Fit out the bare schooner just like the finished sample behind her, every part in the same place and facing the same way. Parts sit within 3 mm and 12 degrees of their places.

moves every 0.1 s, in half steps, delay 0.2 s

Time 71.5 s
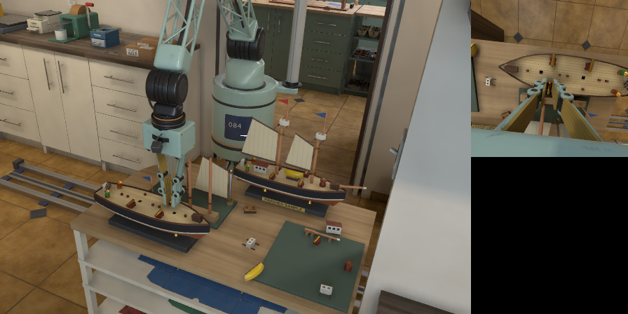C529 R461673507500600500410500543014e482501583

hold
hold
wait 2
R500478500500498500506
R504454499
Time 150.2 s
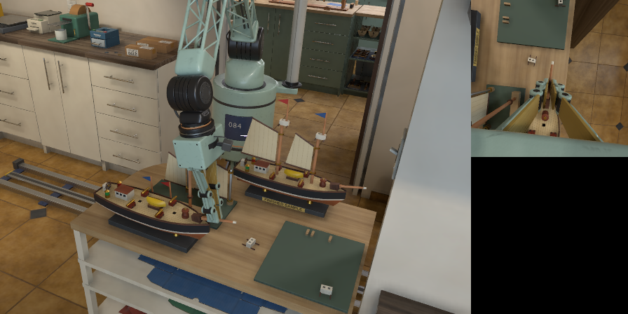C529 R492669485519598491457500410007e492506577

R491502503
R491502505
R491502505
R491502505
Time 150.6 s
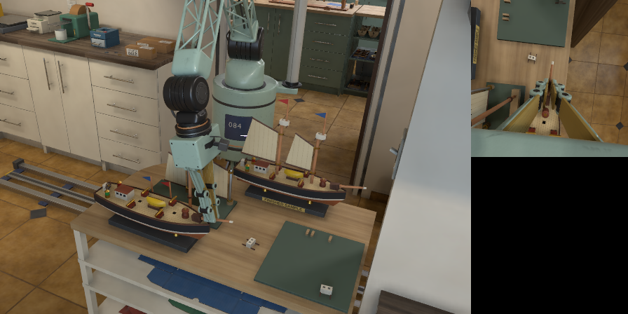C529 R490670485519598491457500410007e491506577

R489502506
R489502506
R491502503
hold
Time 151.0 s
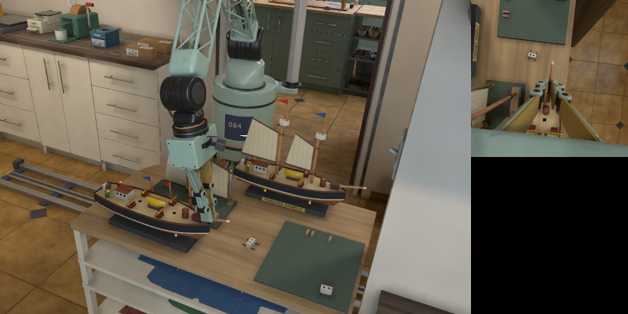C529 R488670486519598491457500410007e490506577

hold
R500500500500500500500
hold
hold
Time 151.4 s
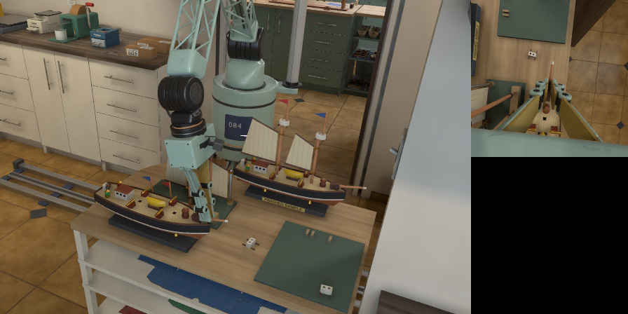C529 R487670487519598491457501410007e489506577

hold
R500500500
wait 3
R500500500500500500510
hold
hold
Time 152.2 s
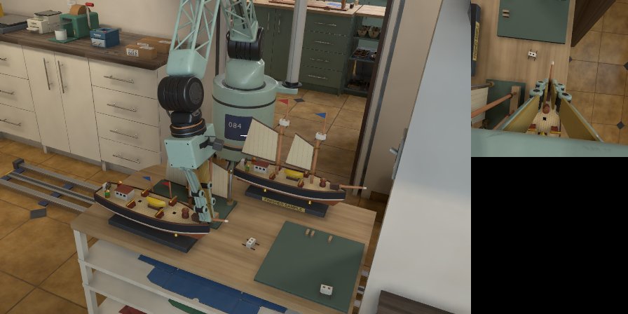C529 R487670487520598491457500410007e489506578

hold
hold
hold
R495480504501500502512
R490458508
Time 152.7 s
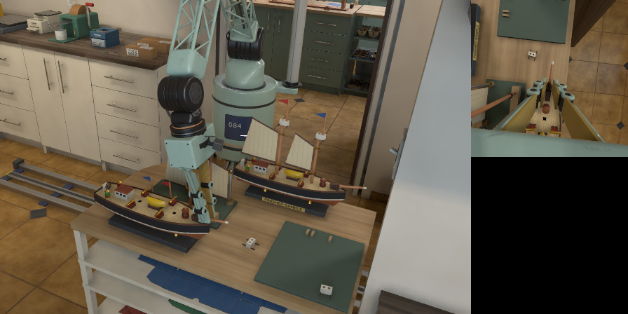C529 R487670487520598491457500410017e489506577

R492436520501498502500
R497428530502498506500
R504424549505498509500
R506422563508498512500
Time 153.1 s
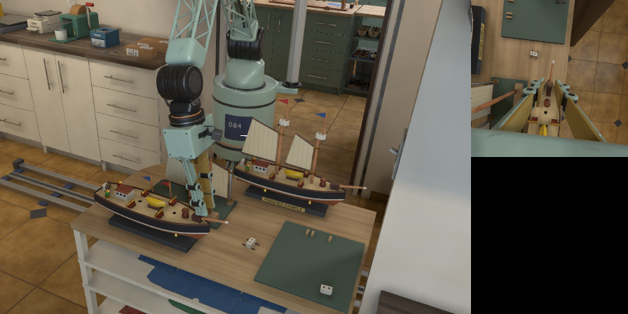C529 R486660490518598491458500409029e490497585

R505426572509498516500
R506428576512498517500
R508438573511498515500
R508450569511498513500
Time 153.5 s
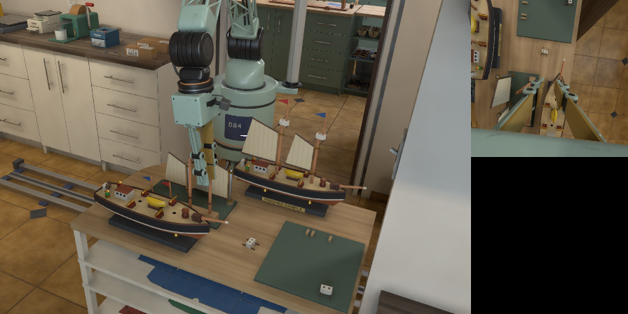C529 R487645502510599493458498409029e495486596

R508470561509498509500
R506490549
R503510527
R501516510504498501500
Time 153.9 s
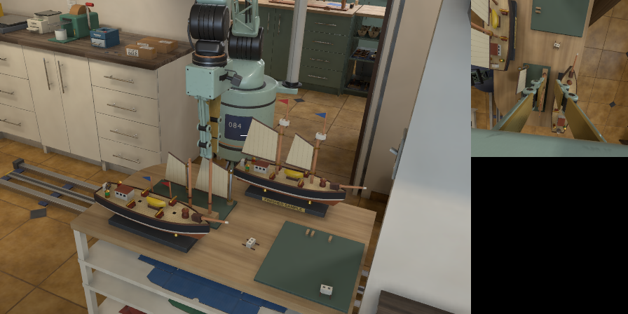C529 R488634517501600497459498409029e501475609

R500516500
R500510500
hold
hold
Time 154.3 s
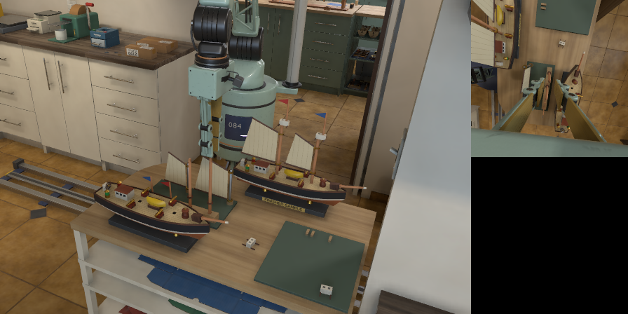C529 R488637520500600499460499408029e502475609

hold
hold
hold
R500534500
R502568499
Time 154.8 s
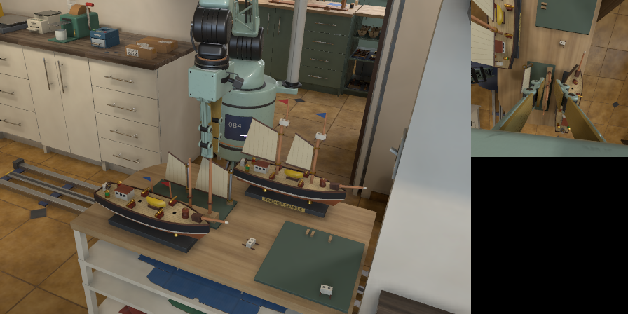C529 R488637520500600500460500408029e502475609

R501586497502502499500
R501576502
R500562500
R500548500
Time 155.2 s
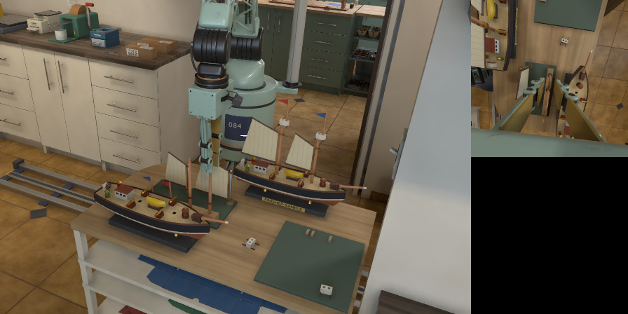C529 R488651520500600501460501409029e501481601

R500534500
R500524500
R500514500
R500508500
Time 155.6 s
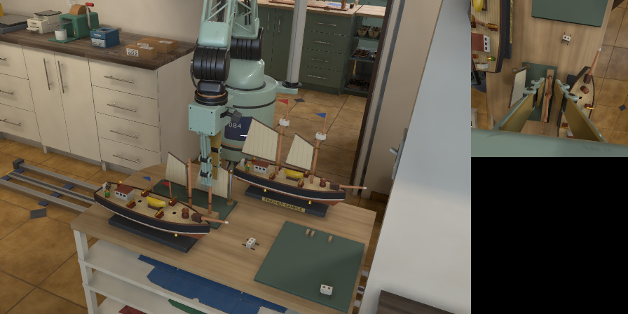C529 R488662520500600501460501409029e500487594

R500506500
hold
hold
hold
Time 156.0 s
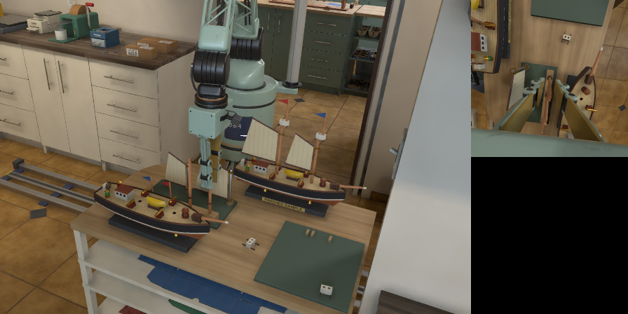C529 R488663520500600501460501409029e499487593

hold
R500500500501500502471
hold
hold
hold
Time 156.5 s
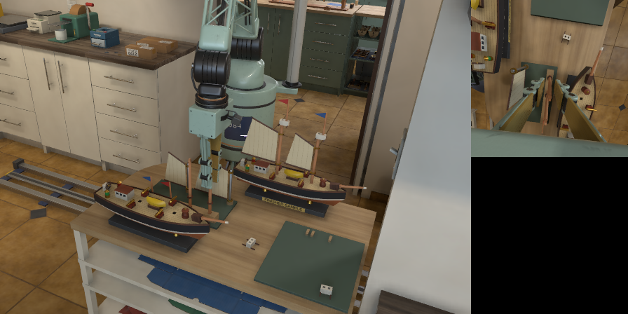C529 R489663520500600501460501409028e500487593

hold
hold
hold
hold
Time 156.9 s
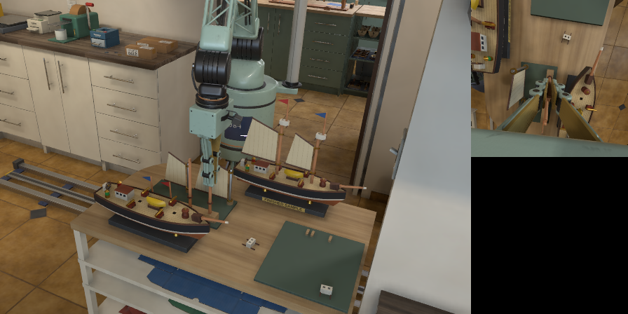C529 R488663520500600501460501409008e500487593

R500482500
R500464500
R500448500
R497442499
R482428497
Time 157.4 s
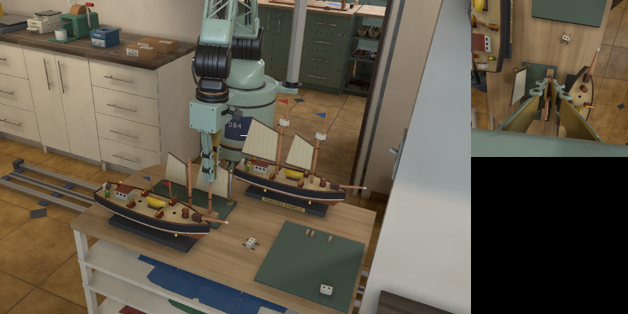C529 R488656520499600500460500409008e501483598

R462416494
R437422489501502497500
R417438486
R403456482
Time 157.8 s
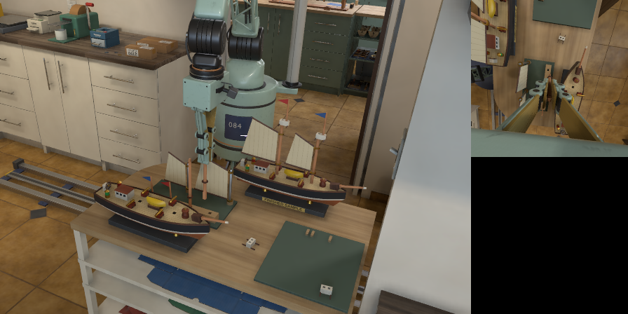C529 R481639519500600500459500409008e498477606

R397464482501502502500
R392474481
R393484483
R398498484499502504500
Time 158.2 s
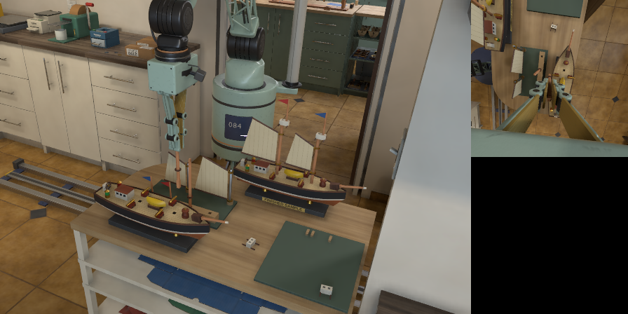C529 R459630515501600501458501409008e487479607

R408512484
R432532487
R457546491
R480540496
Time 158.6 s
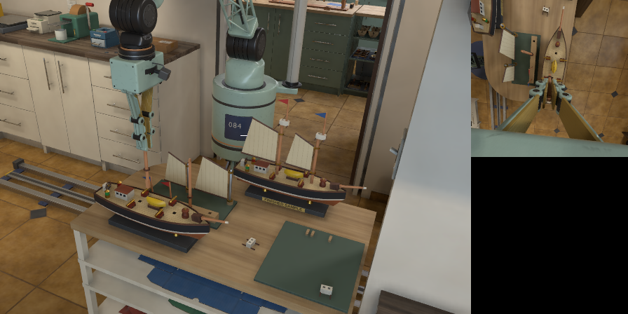C529 R439632511501600501457501410008e476485603

R494528500
R500516500
R500510500
R500506500
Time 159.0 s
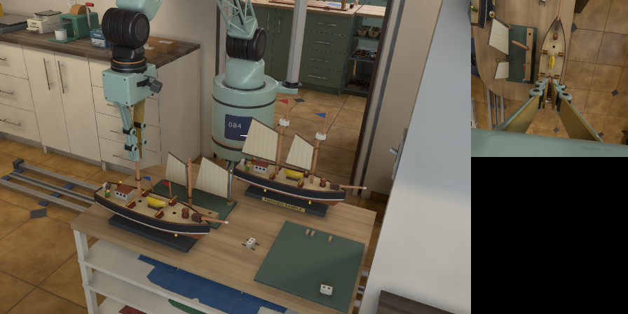C529 R437639511499600500457500410008e474487600

hold
hold
hold
hold
R500502500
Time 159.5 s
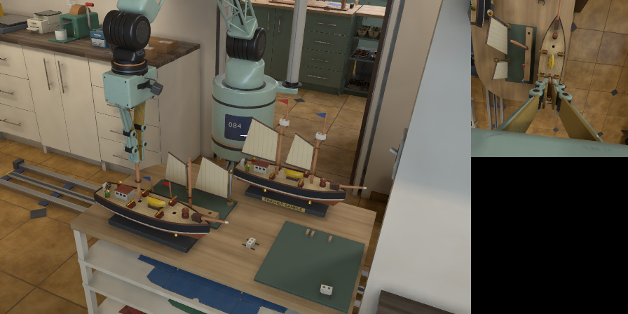C529 R437640511499600500457500410008e474488600

R500504500
R500506500
R501508502
R501508502
R500510500
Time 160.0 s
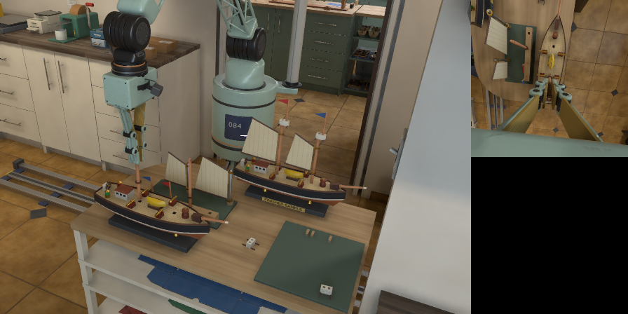C529 R437641511499600500457500410008e474488600

R500512500
R500512500
R500510500
R500510500
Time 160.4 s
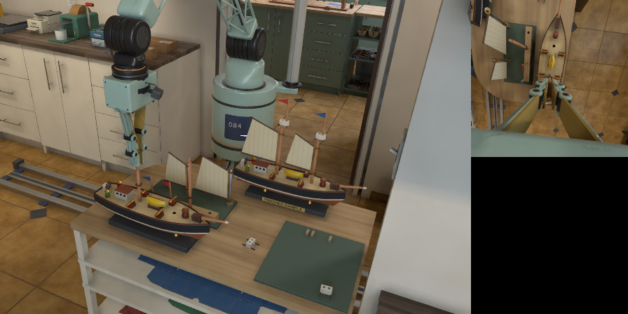C529 R437643511499600500457500410008e474489599

R500510500
R500510500
R500510500
R500512500
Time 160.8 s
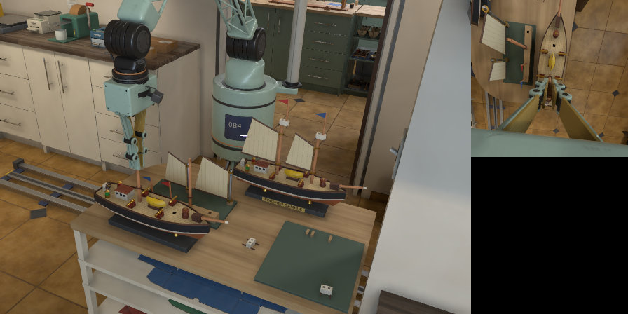C529 R437646511499600500457500410008e473490598

R500512500
R500510500
R500508500
hold
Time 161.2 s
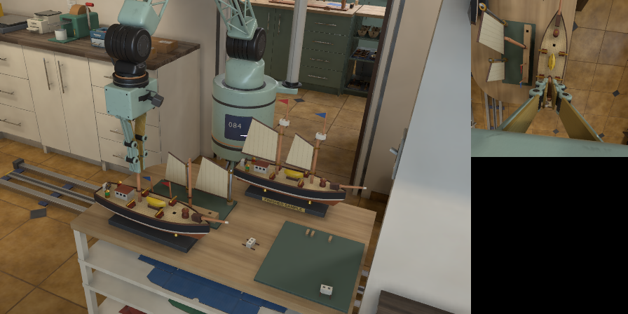C529 R437648511499600500457500410008e473491597

hold
R500500500
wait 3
R500500500500500500510
hold
hold
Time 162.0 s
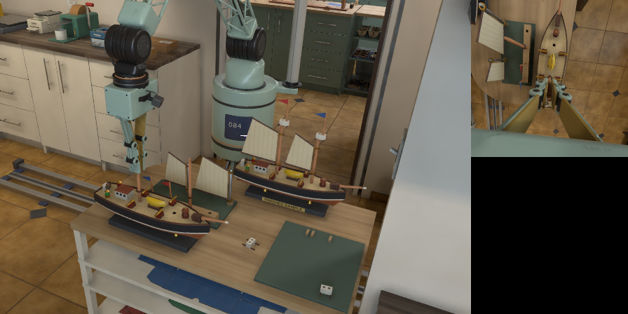C529 R437648511499600500457500410008e473491597

hold
hold
hold
hold
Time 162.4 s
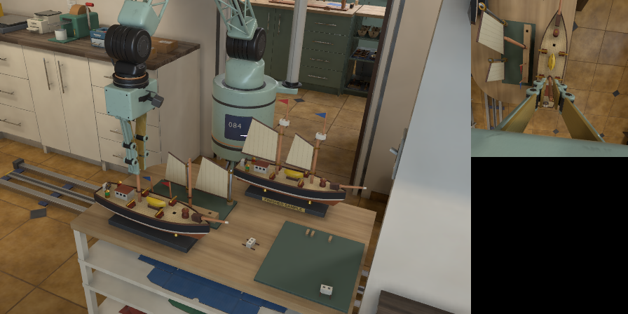C529 R437648511499600500457500410018e473491597

R500480500500500500511
R500456500
R500434500
R500422500
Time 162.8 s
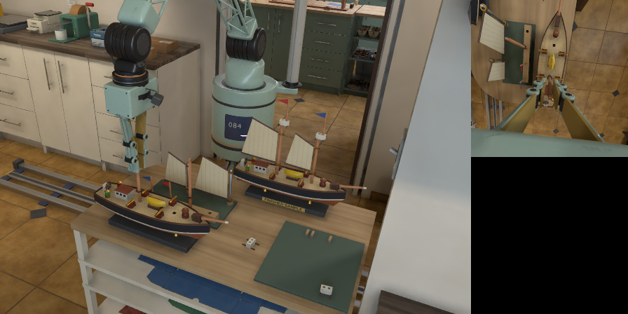C529 R437645511499600500457500410018e473490597

R500412500
R507406502
R532434515
R562468528
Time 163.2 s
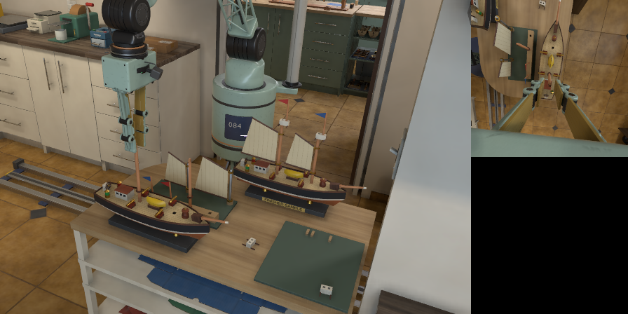C529 R437624511499600499457499410029e477481607

R581504534
R584528537501498497500
R584542537
R580546537501498497500
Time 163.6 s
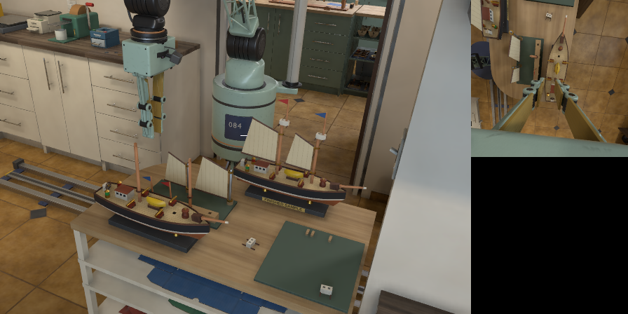C529 R453623518499600499458499409029e486475613

R571548531
R558548527503498497500
R540546518
R525542513
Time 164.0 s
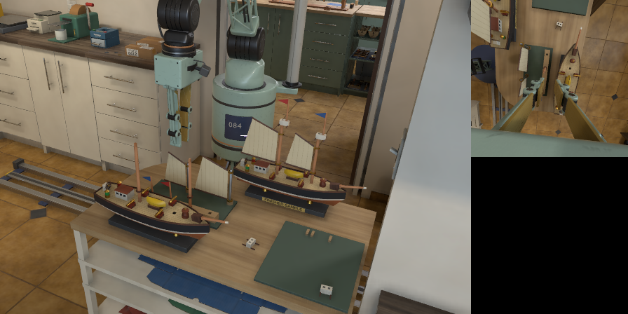C529 R467632525499600499459499409029e492473614

R513530506
R505520503499500498500
R500514500
R500508500
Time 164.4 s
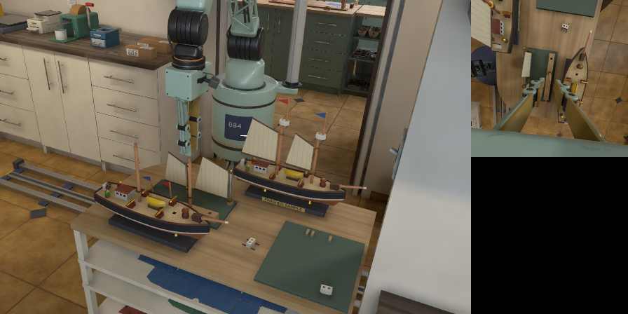C529 R472641527500600500459500409029e493475610

hold
R500500500
hold
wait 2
R500534500
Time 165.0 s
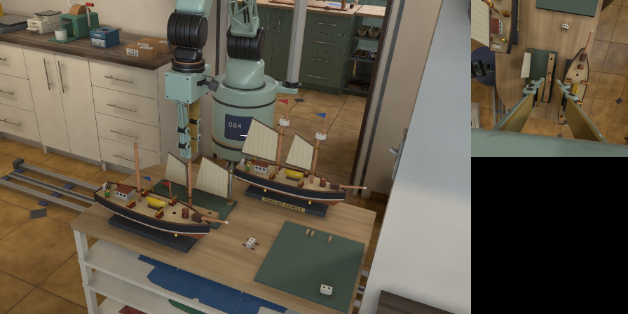C529 R472642527500600500459500409029e493475610

R500568500
R499584498
R503576501
R502562499
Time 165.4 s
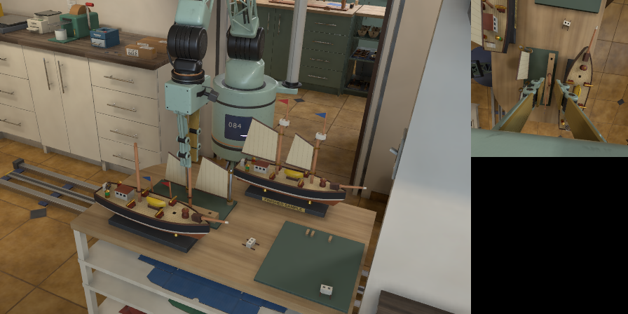C529 R472654527500600501459501409029e491481602

R502550499
R501534502
R500524500
R500516500
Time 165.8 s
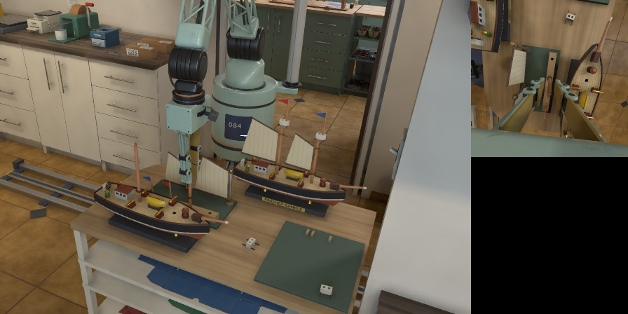C529 R473666527500600501459501409029e490487596

R500510500
hold
hold
R500500500
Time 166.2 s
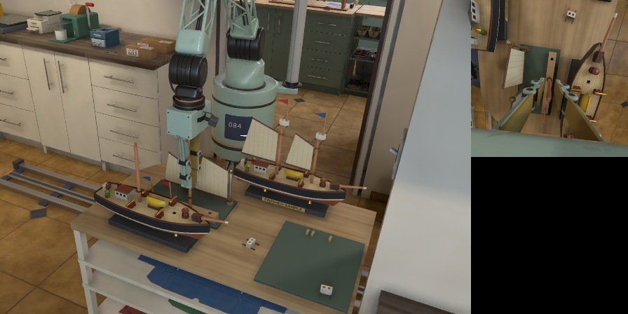C529 R472668527500600500459500409029e489488594

hold
hold
hold
R500500500500498500471
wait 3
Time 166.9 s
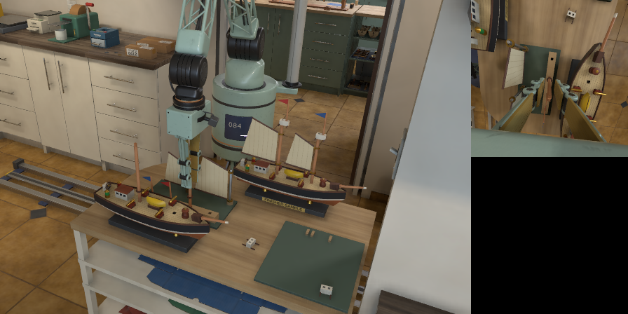C529 R472668527500600500460500408024e489488594

hold
hold
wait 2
R500482500
R500464500
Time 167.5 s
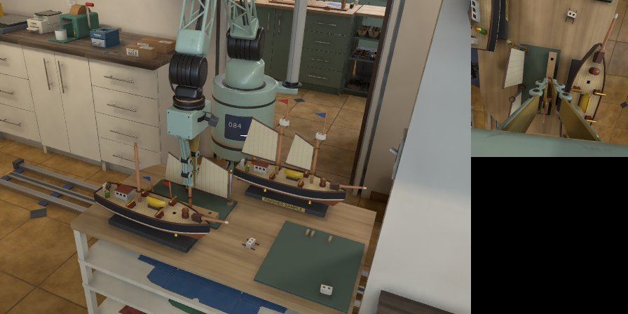C529 R472668527500600500460500408008e489488594

R501450502
R499442498
R496424487502502499500
R490412470
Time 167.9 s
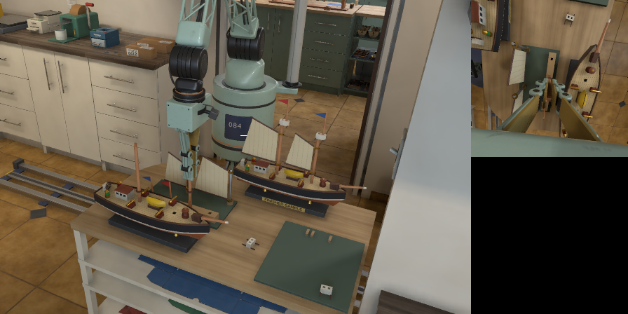C529 R472661527500600500460500408008e490484599

R484422444502502499500
R475440420
R471464408502502499500
R471484408
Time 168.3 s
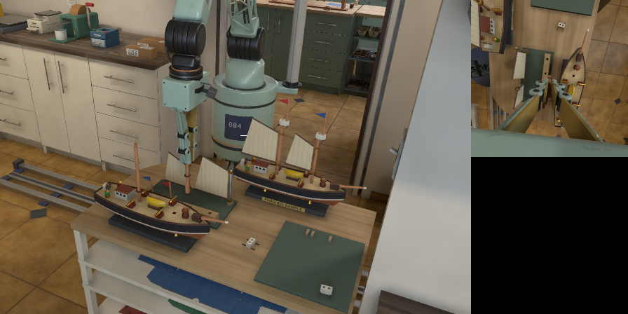C529 R471644521500600500459500409008e492479605

R478508423496502501500
R484522444
R491526467
R496524487
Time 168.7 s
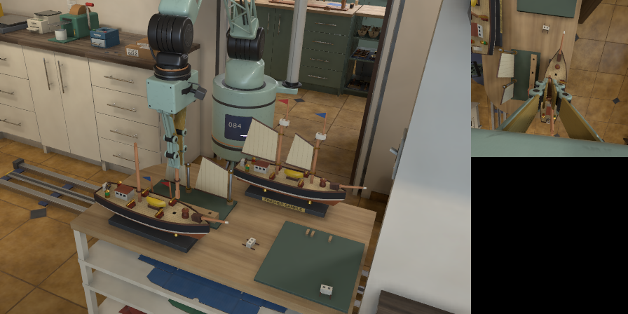C529 R465640501501600502458502409008e488490593

R499518498
R500512500
hold
hold
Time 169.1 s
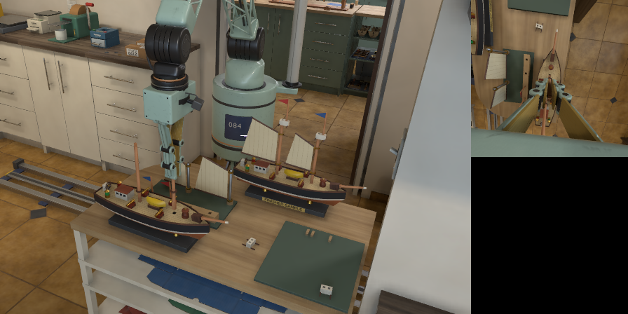C529 R464644498500600500458500409008e488492591

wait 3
R500502500
R500504500
R500506500
R500506500
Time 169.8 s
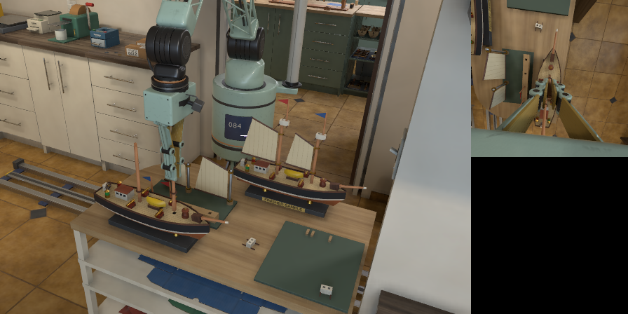C529 R464645498500600500458500409008e488492591

R500508500
R500510500
R500512500
R500510500
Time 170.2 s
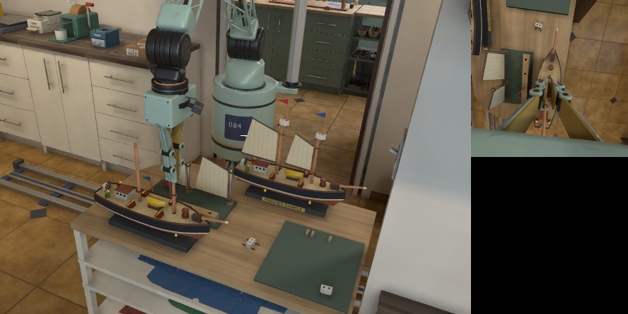C529 R464646498500600500458500409008e488492590

R500510500
R500510500
R500512500
R500512500
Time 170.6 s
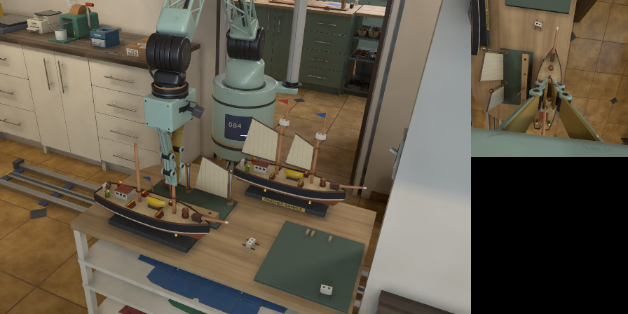C529 R464649498500600500458500409008e487493589

R500510500
R499510498
R500512500
R500512500
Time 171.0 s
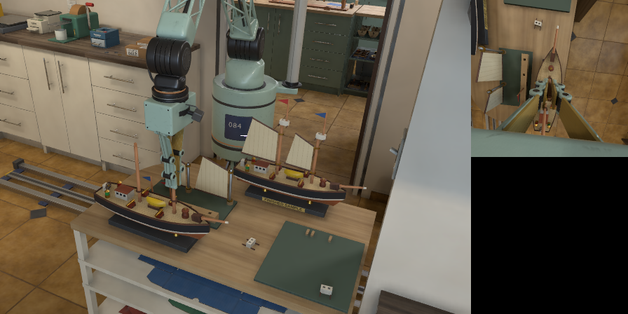C529 R464652498500600500458500409008e487495588

R500508500
hold
hold
R500500500
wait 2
